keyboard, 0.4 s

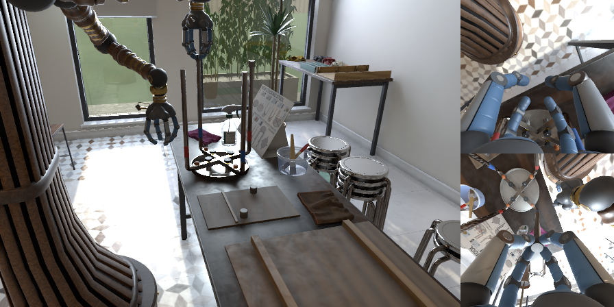R -138 208 1533, 0 100 0, -57 0 82, 21, tips 0 -20 177, 20 -1 177, 0 21 177, -21 -1 178. L -305 576 1463, 0 100 0, -51 0 86, 51, tips 0 36 179, 36 0 178, 1 -36 179, -36 0 179. Base. Camera 685, 0 40 92, 100 -1 0

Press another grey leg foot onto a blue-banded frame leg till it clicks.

R> f1 k1 x15 ring 0 1 -2
